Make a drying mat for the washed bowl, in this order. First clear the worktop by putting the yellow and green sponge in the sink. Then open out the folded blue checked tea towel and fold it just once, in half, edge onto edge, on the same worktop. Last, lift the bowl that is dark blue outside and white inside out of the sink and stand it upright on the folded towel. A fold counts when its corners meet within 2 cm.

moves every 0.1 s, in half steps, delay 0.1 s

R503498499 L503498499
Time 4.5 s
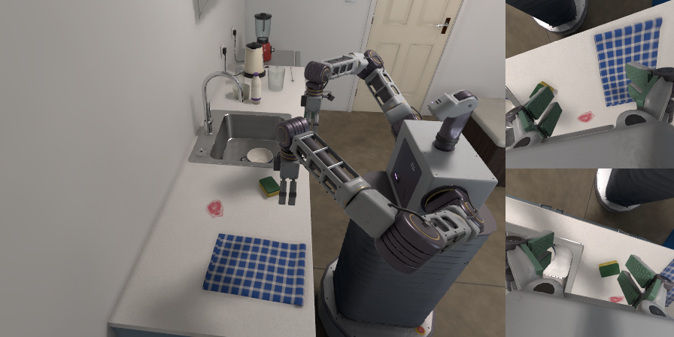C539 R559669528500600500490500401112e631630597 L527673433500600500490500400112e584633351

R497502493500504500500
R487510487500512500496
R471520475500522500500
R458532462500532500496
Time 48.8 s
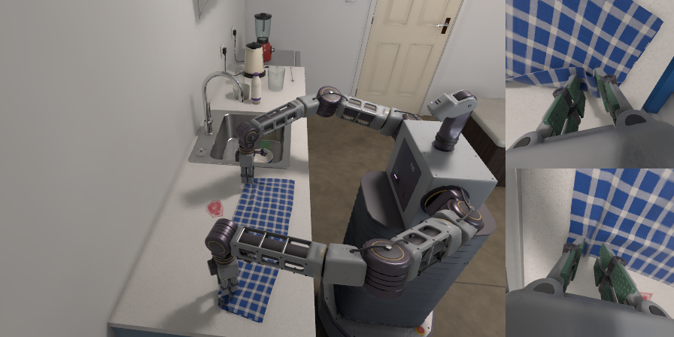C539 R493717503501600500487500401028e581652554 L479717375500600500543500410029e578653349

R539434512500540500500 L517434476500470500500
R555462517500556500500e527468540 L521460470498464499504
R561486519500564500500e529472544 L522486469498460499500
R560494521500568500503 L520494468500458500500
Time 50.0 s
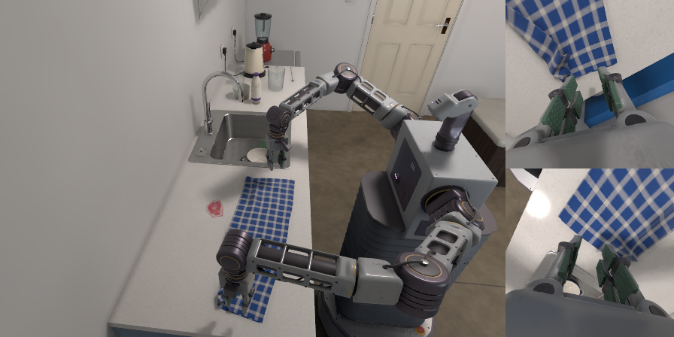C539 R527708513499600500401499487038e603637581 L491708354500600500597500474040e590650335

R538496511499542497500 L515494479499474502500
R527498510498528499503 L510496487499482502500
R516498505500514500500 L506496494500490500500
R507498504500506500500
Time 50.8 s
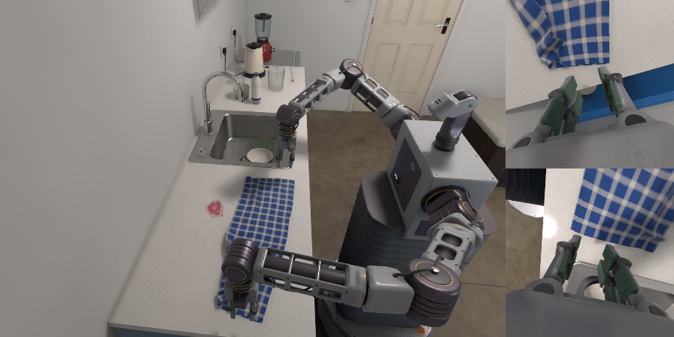C539 R533708515500600500401500510041e607636584 L493708350500600500599500489040e593650333

hold
R502510492500500500497 L510508511500506500500
R503526480500500500495 L516524524500512500496e500502500
R502546466500502500500 L524544538500520500500
R501556461 L528554546500526500497
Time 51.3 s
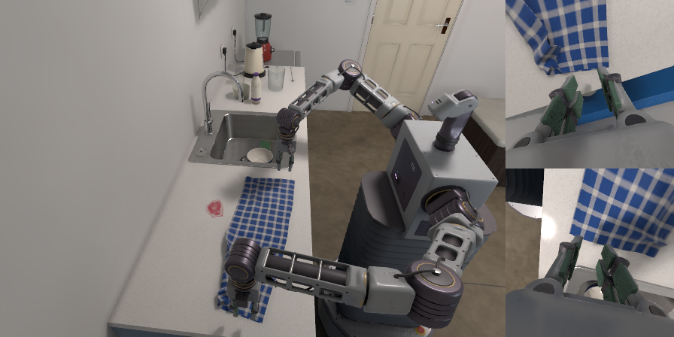C539 R533715509500600500401500511036e604637582 L496715356500600500598500479034e594651332

R502558466500502500500 L525554539500522500500
R502550478e472512476 L518548528500516500500
R504542490 L511540516
R504532498 L506534509
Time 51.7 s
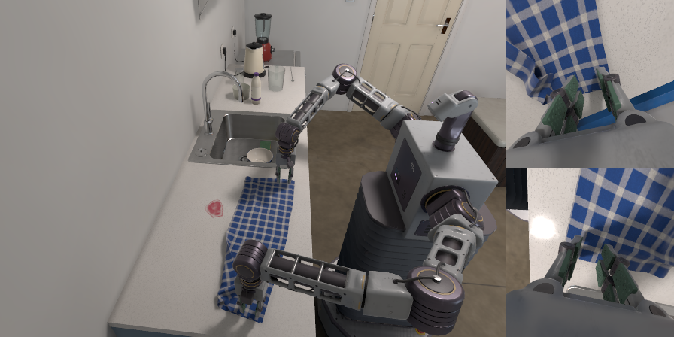C539 R533724505500600500401500512036e598639578 L499724360500600500595500469034e595654330

R503520502500500500500 L505518503
hold
R502498501500500500497
R502498501500500500508
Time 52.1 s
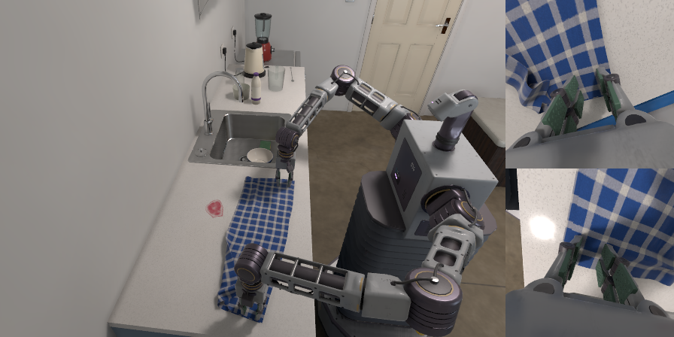C539 R533727505500600500401500512033e598640578 L499727361500600500595500469034e595655330

hold
hold
hold
L502498501
hold
hold
R503500502 L503500502
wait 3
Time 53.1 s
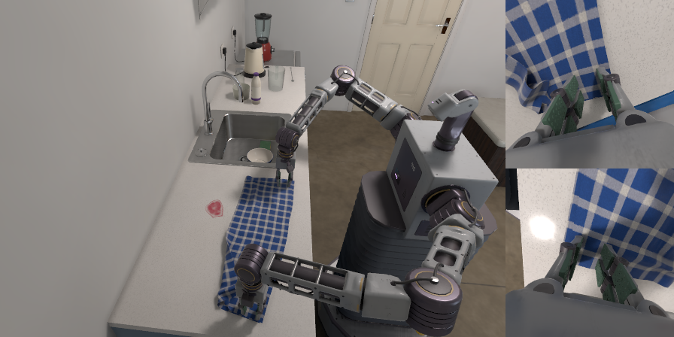C539 R533727505500600500401500512034e598640577 L499727361500600500595500470034e595655330

R501500503500500500490 L502498501500500500490
R499500502 L499498502
R498500503500500500490 L499500502500500500490
R498500503500500500490 L496498502500500500490
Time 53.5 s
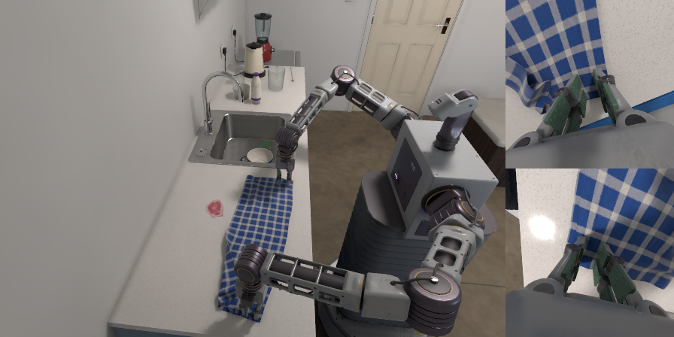C539 R532727505500600500401500512021e597640577 L498727361500600500595500470019e594655331

R496498502499500502490 L496498502500500500490
R496498502499500502492 L496498502499502502493
R496500502500500500493 L496498502499502502495
R498500503
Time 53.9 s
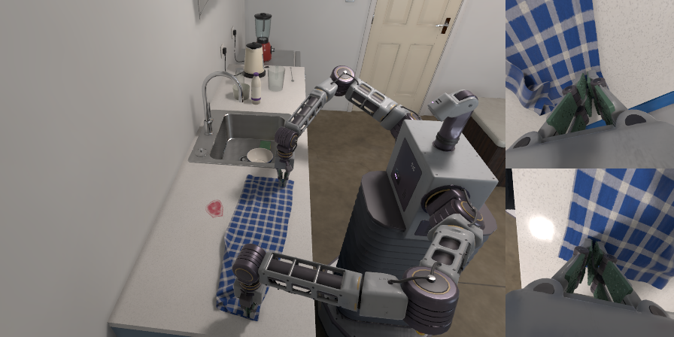C539 R531727505500600500401500512003e597641577 L497728361500600500595500469001e593655331

R497498501500500500495 L498496503
R496498502 L496496502
hold
hold
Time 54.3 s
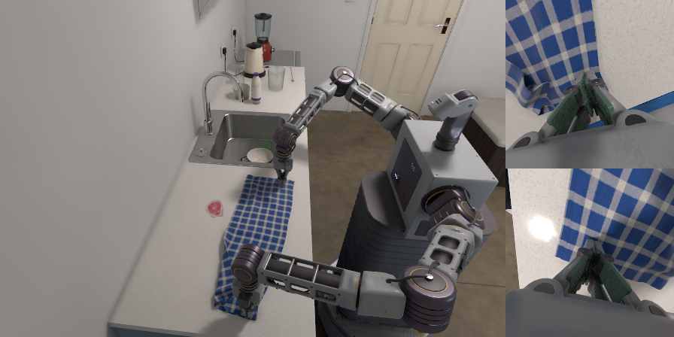C539 R530728505500600500401500512000e597641577 L496727361500600500595500469001e593655332

hold
R499482502 L499482502
R494466501 L494464501
R489446503 L489444503500500500495
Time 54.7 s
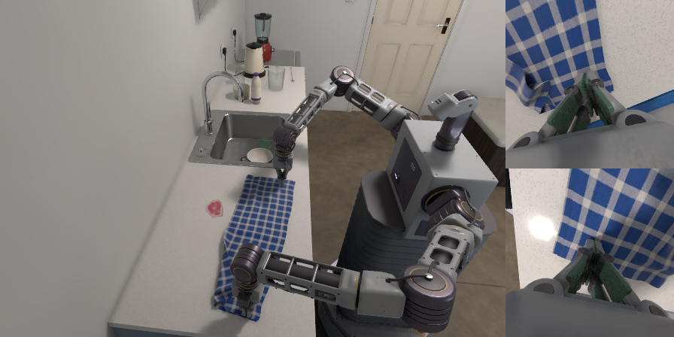C539 R530724505500600500401500512000e597640577 L496724361500600500595500469001e592654332

R488438504 L488436504
R489442503 L490440505
R492454502 L491454504
R496474502 L496474502
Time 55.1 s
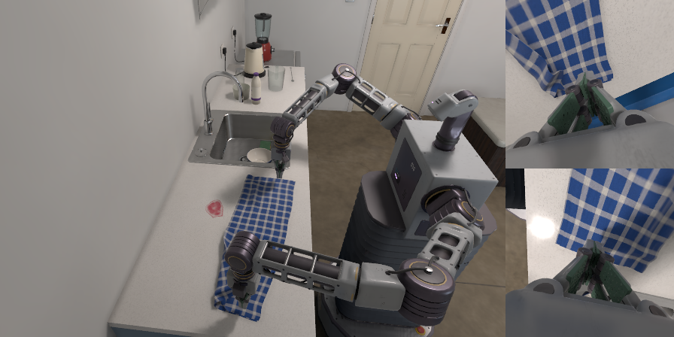C539 R527713506500600500401500512000e598637576 L493713361500600500595500469000e591651335

hold
hold
hold
R506502501500502500510 L504500500500498500510
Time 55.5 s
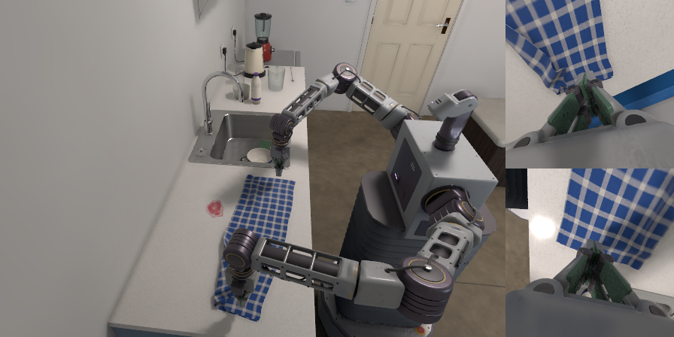C539 R527713506500600500401500512000e598637576 L493713361500600500595500469000e591651335

R509508501500504500518 L506506501500498500518
R513516498499506502500 L510514504500498500500
R515522498499506502523 L512520503500498500516
R518526497500508500500 L512524503500496500500
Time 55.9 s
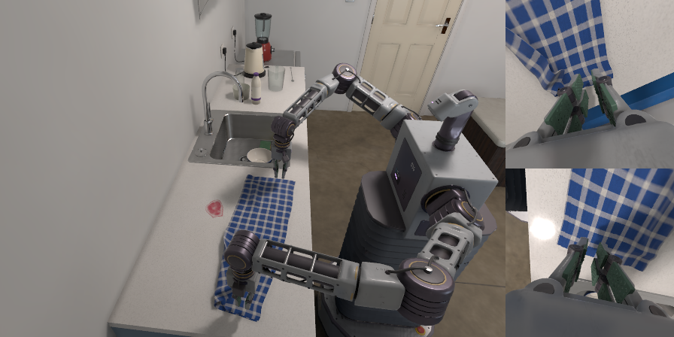C539 R529717505500600500401500516032e598638577 L494717361500600500596500471032e591652334

R521528496500508500515e498504499 L512528503499496502515
R518530497500508500500e494504494 L512530503499496502500
R514530499 L511532502
R507530500 L507528504
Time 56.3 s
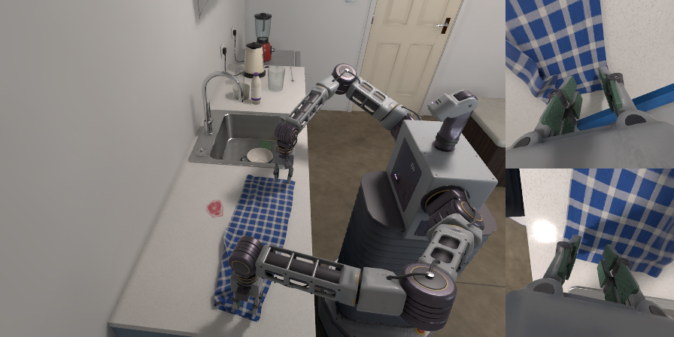C539 R532723504500600500402500520041e598639577 L496723362500600500596500473041e592654332

R503526502499502502500 L503526502e491506506
R503516502 L502514501e490500508
hold
L503494502500500500500
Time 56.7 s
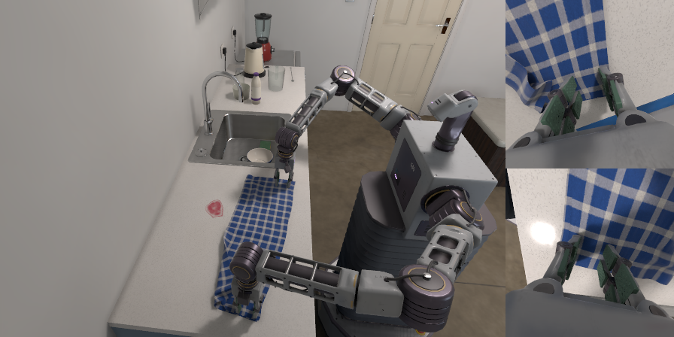C539 R532727504499600500402499521041e597640577 L496727362500600500596500473041e592655333

hold
hold
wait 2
R502498501 L503498502
R502500501
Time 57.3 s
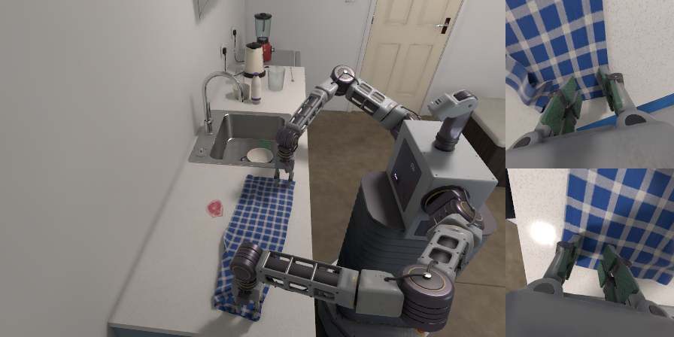C539 R532727504499600500402499521041e597640577 L496727362500600500596500473041e592655333

L502500501
R503500502
hold
hold
R502500501500500500490 L503498502500500500490
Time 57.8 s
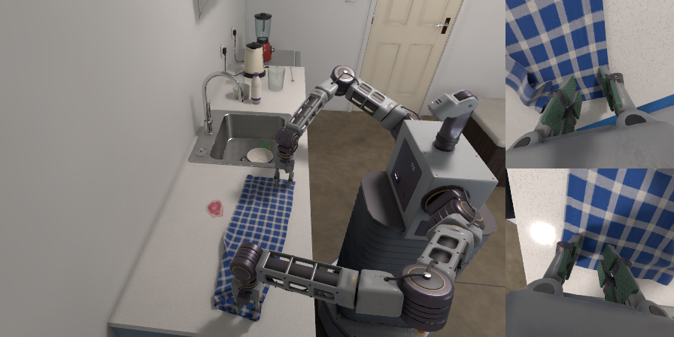C539 R532727504499600500402499521041e597640577 L496727362500600500596500473041e592655333

R501500503 L502498501
R499500502500500500490 L499500502500500500490
R498500503500500500490 L499500502500500500490
R496500502500500500490 L499498502500500500490
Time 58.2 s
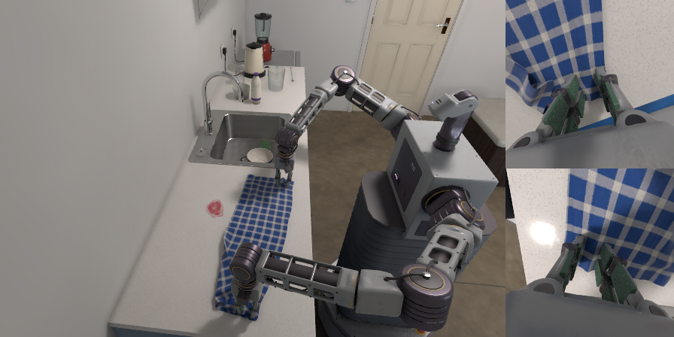C539 R532727504500600500402500521023e597640577 L495727362500600500596500473022e591655333

R496500502500500500490 L499500502500500500490
R497500501500500500490 L499500502500500500490
R499500502500500500493 L499498502500500500494
R498500503500500500494 L499498502500500500495
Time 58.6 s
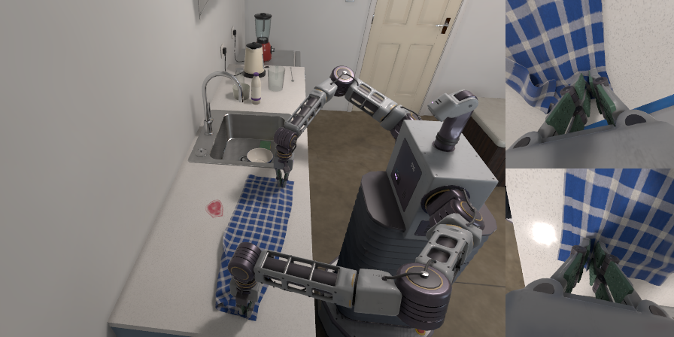C539 R531727504500600500402500521004e597641576 L495727362500600500596500473004e591655334

L499498502
R499498502 L499498502
R499500502 L499498502
R496500502 L499500502
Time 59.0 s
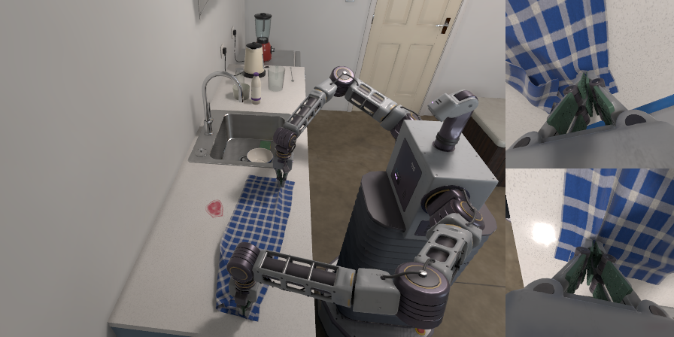C539 R530727504500600500402500521003e596641576 L494727362500600500596500473003e590655334

L499500502
hold
hold
hold
R498484503 L499484502
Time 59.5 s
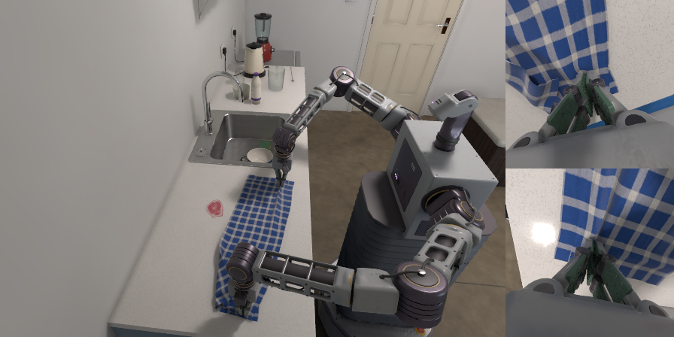C539 R530727504500600500402500521003e596641576 L493727362500600500596500473003e590655334

R493466503 L493466503
R489446503 L488444504
R489436503 L488434504
R489442503 L491438504
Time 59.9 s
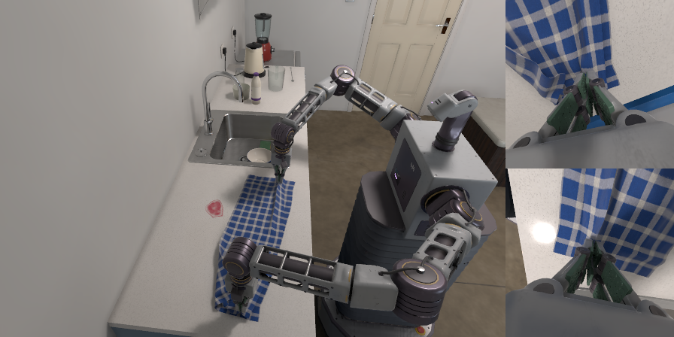C539 R527717505500600500402500521003e597639576 L491717362500600500596500473003e589653336

R492454502 L493452503
R496474502 L496474502
hold
hold
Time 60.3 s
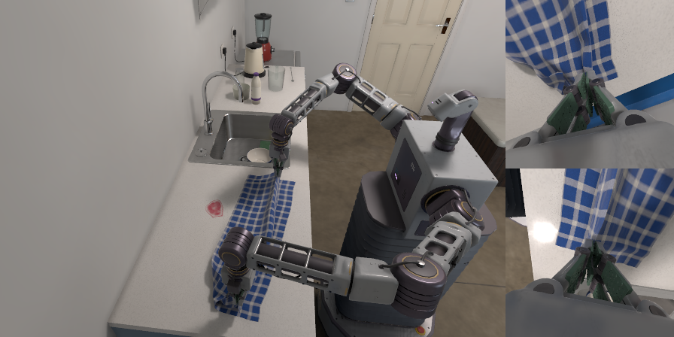C539 R526712505500600500402500521003e598637575 L490713362500600500596500473003e588651337

hold
hold
hold
L503496502
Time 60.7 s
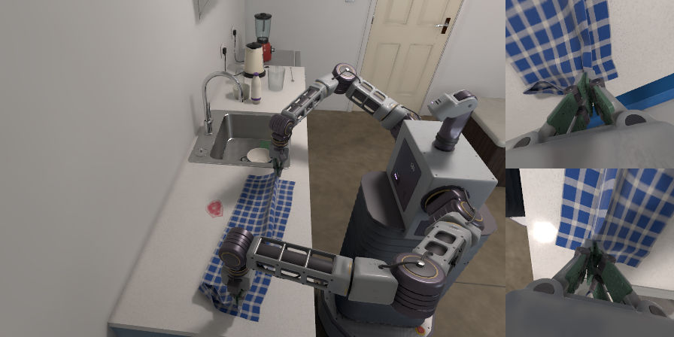C539 R526713505500600500402500521003e598637575 L490713362500600500596500473003e588651337

hold
hold
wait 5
R498480503499498502500 L503480502498498503500
R490462505500498504500 L505460503499496506500
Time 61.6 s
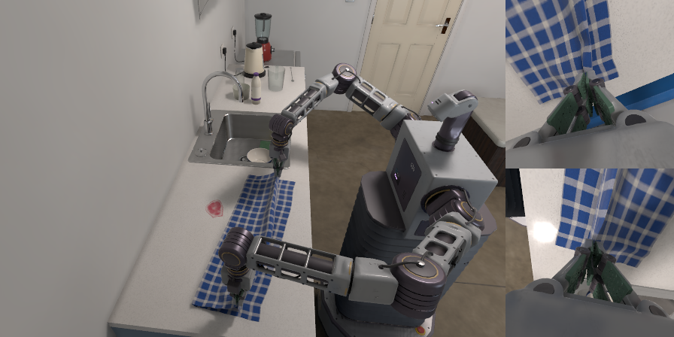C539 R525710505499600500402499520003e598637575 L490711362499600499596501474003e588651337

R482436510501496510500e509476494 L509434505501494510500
R477416511502494513500 L513414506502492513500
R470396514501494517500 L513398506502490515500e524468491
R464390516503494518500 L512390507504488517500
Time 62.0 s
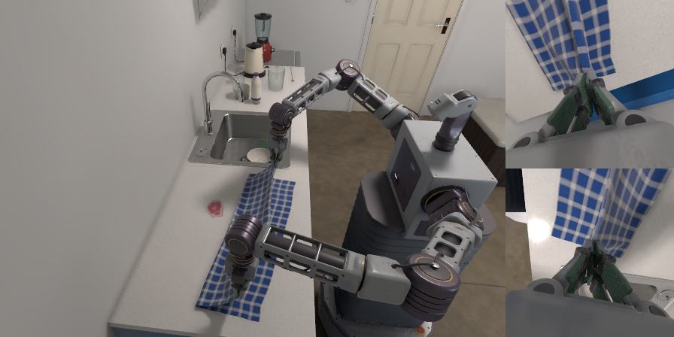C539 R519693507489599501402489517003e601631575 L492693363489599501597511480003e594646334

R461390518503494518500 L506388509503490518500
R456392515504494521500 L498390508504490521500
R448396515504494524500e505470480 L486396508502492523500
R444400515504496528500e503472476 L476400509503492525500
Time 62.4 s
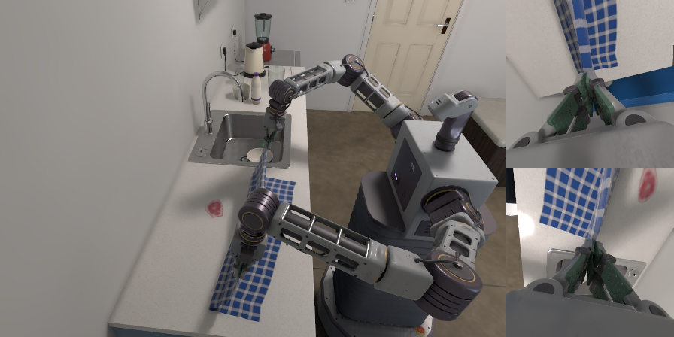C539 R511674510476597502404476512003e603625572 L491674364476597502596524486003e598641332

R439406514503498530500e500478477 L465404511504494528500
R438416513504498531500e498484477 L456412510504496531500
R432420512505498534500 L444416510505498534500
R427424512504498535500 L437422511504498535500
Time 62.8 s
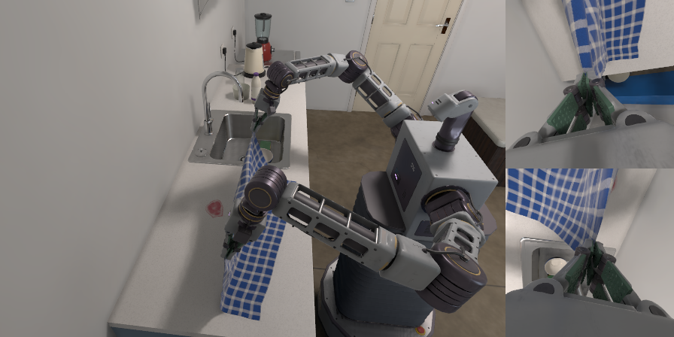C539 R497656512456590504411456510003e604621568 L481655366456590504589544491003e598637335

R424428512505500538500 L428428510503500537500
R423430511504500540500 L424428509504500540500e481488523
R421430510504500540500 L421430510504500540500e479488527
R421430510504500540500 L423428511504500540500
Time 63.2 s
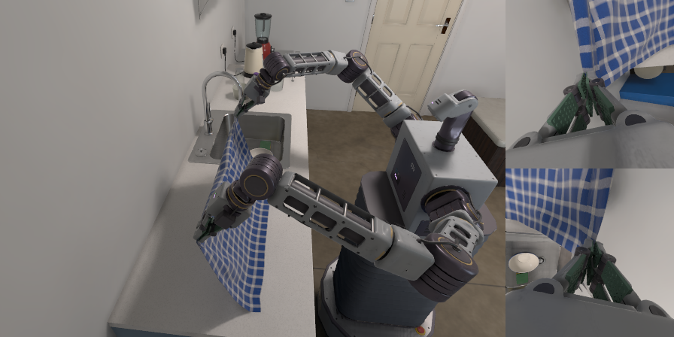C539 R480641514434575507425434508003e602619564 L465641368434575507575566493003e594634339

R421432510505500541500 L422430513504500540500
R420432512504500543500 L421430510503500542500
R423432511503500542500 L421430510503500542500
R423432511504500540500 L423432511504500540500
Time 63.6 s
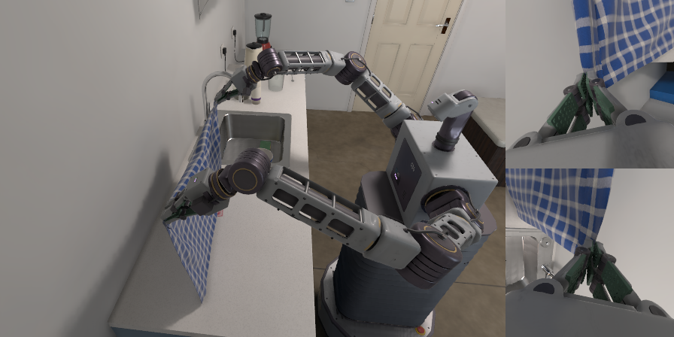C539 R463627516416554509446416506003e598620558 L448627370416554508554584494003e588634346

R430438511503500537500 L430434511503500537500
R438446509503500533500 L438442509502500534500
R458462507501500524500 L458460507501500524500
R479480504502500515500e489506477 L479480504501500514500
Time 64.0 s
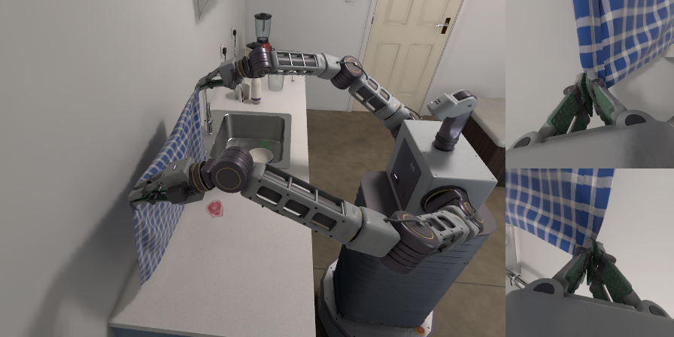C539 R449616517406534509466406504003e594622552 L434616371406534510534594496003e582634354

R506508501500500504500 L507506500500500504500
R529530499499500494500 L529530499499500494500
R545552499497500486500 L544550497497500486500
R551564496497500482500 L552562499498500480500e524506465
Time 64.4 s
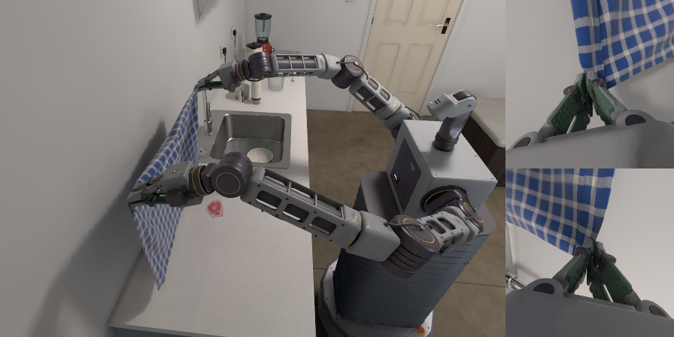C539 R455623516408539509462408505003e597620555 L439623370408539509538592495003e585636348

R558572498499500476500 L559574496499500476500e526506465
R564578495498500473500 L564576495498500473500
R569580495497500470500 L569580495497500470500
R570580494496500469500 L570576496496500469500
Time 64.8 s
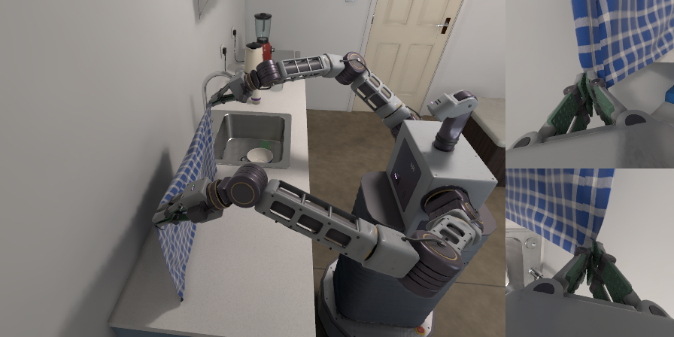C539 R467640515417555509445417506003e601620563 L452640369417555508555583494003e592638339

R571578495497500467500 L571580495497500467500
R571578495497500467500 L571578495497500467500
R571580495497500467500e504508517 L571578495498500468500
R570580494496500469500 L571578495497500470500
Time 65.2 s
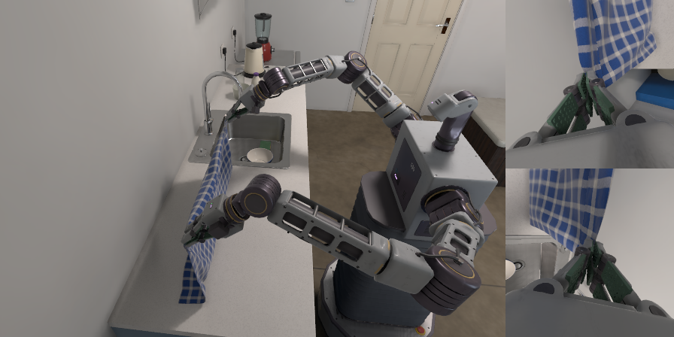C539 R480655514429570507430428507003e603622569 L465655368429570507570571493003e598641332

R571580495496500469500 L571578495496500469500
R572580493497500467500 L571578495497500467500
R571578495497500467500 L570578496497500467500e512510488
R571578495497498470500 L571578495497500470500
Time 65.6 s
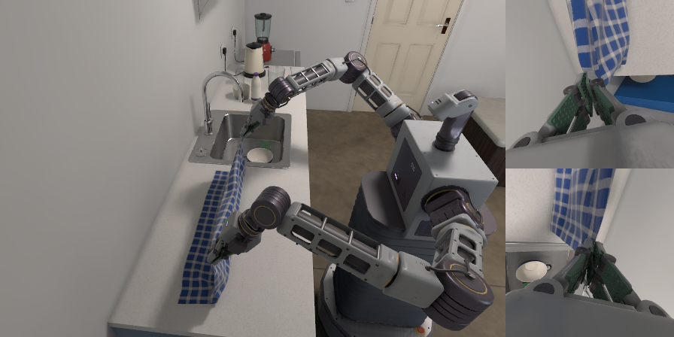C539 R496673512447585505416447509003e605624573 L480674366447585505584553491003e602645328

R571576495496498472500 L571574495497500470500
R571574495498500473500e496516510 L571572495496500472500
R570570494497500475500e496514507 L570568494497500475500
R567566494499500476500 L570566494499500476500
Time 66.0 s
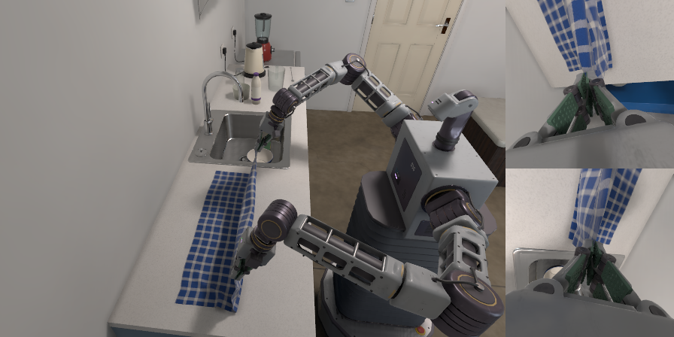C539 R508687511462592504408462509003e605627577 L493687365461592503592539491003e607649323

R567564494498500477500 L569564495499500476500
R570566494498500477500 L569566495498500477500
R570566496496500479500 L570566494498500477500
R569564495496500479500 L570564494498500477500
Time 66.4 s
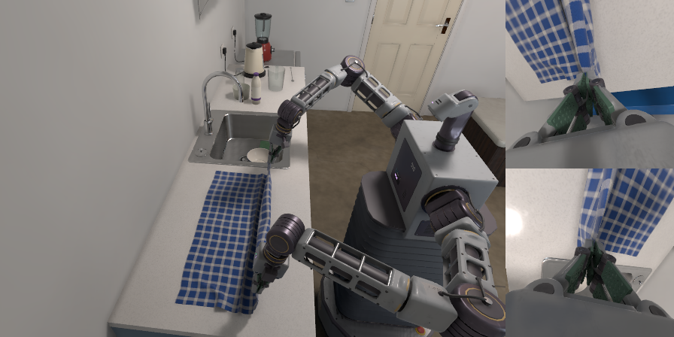C539 R522701509476597502403476510003e606631581 L507702363477597502597523490003e612655320

R570564494498500477500e494518506 L569562495498500480500e516516489
R570564494499500478500e493516503 L569562495498500480500e515514491
R567564494498500480500e492520505 L569562495498500480500
R564560495498500480500e491524506 L564560495498500480500
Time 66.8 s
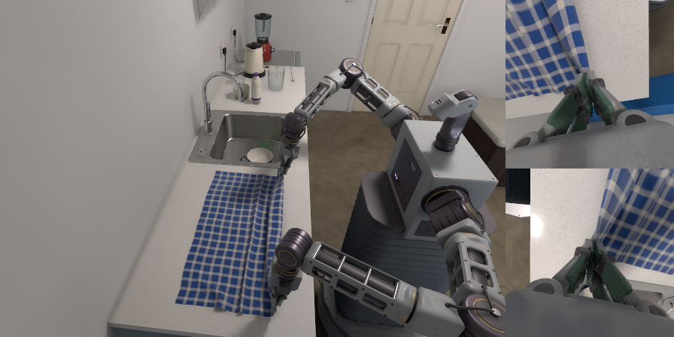C539 R537717508493600501401493510003e605635583 L522717362492600500599508490003e617659317

R553550498498500485500e492520505 L553550498499500483500
R543542498497500489500e493516503 L542538497498500487500
R529530499499500494500 L531530500e505518496
R522524499 L522524499
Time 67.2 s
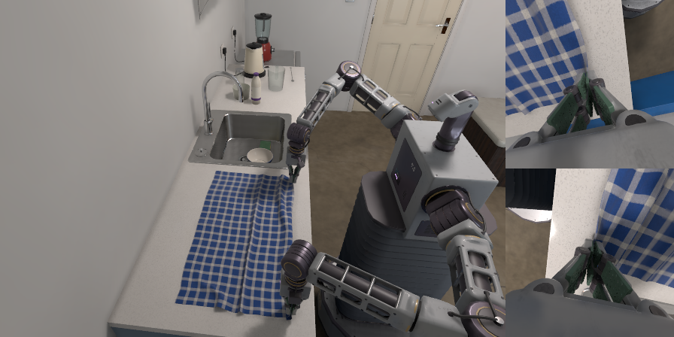C539 R545726507499600500401500510003e605638584 L530726361499600499600500490003e620663315

R513514501 L514514499
R506504501
hold
hold
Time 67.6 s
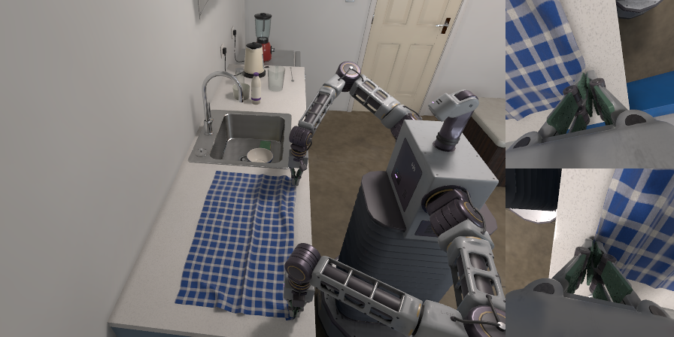C539 R546727507500600500401500510003e605639584 L531727361499600499600501490003e621665315

hold
hold
R503486502 L503486499
R505470503 L503472499
R508452502 L506452499
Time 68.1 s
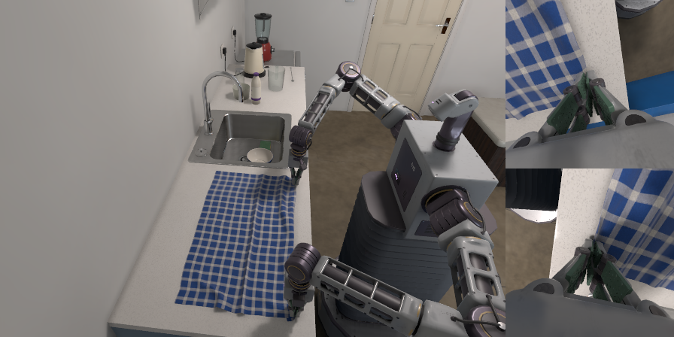C539 R546725507500600500401500510003e605638585 L531725361500600500600500490003e621665314

R510442504 L508440498501500498500
R511436502 L510434499
R510440504 L508438498
R508448502501500498500 L506448499
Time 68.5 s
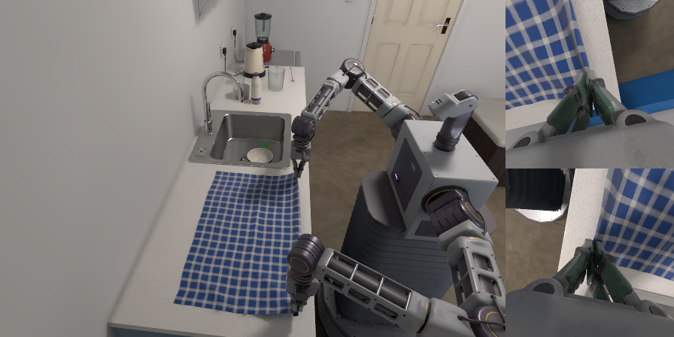C539 R548713507499600500401499510003e609635586 L532713360500600500600500490003e622664314

R505462503e505486496 L506462499
R503478502e504490498 L504478500
Re499496497 L503490499500502500500
L502496501
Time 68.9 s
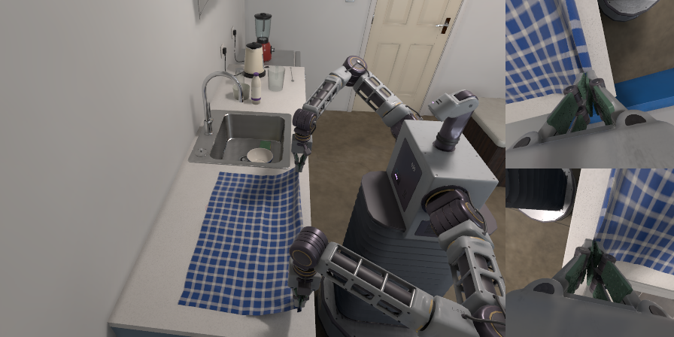C539 R548708507500600500401500510003e610633586 L533708359500600500599500490003e622663314

hold
hold
L503496502
hold
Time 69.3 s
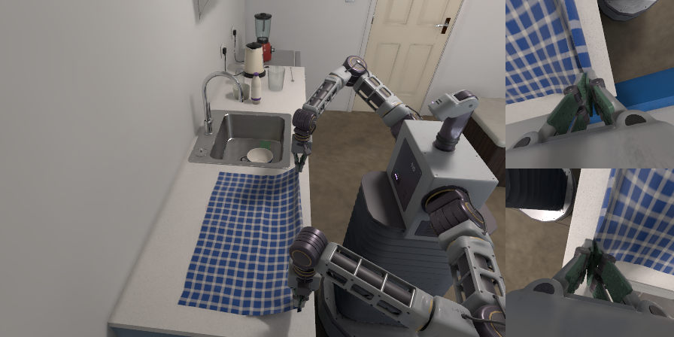C539 R548708507500600500401500510003e610633586 L533708360500600500599500489003e622663314

hold
hold
hold
hold
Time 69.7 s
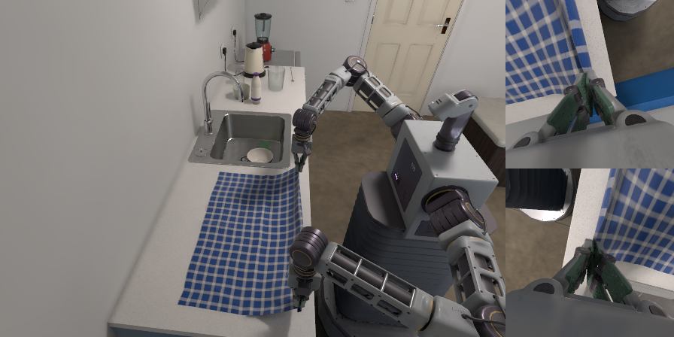C539 R548708507500600500401500510003e610633586 L533708360500600500599500489003e622663314

hold
hold
R503500502 L503498502
R503510502 L503508502
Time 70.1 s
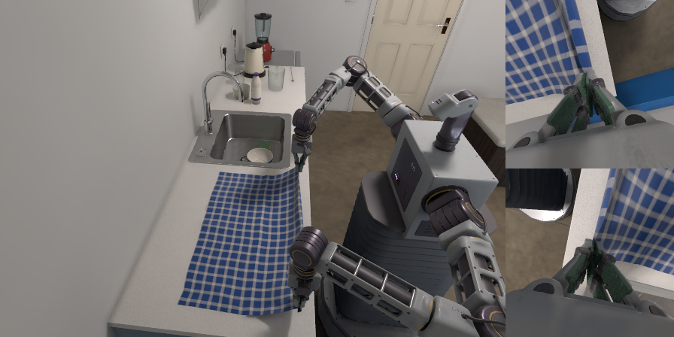C539 R548708507500600500401500510003e610633586 L533708360500600500599500489003e622663314

R503524502 L503522502
R503538502 L504536500
R503546502497502501500 L503544502
R498544503 L499542502497498501500
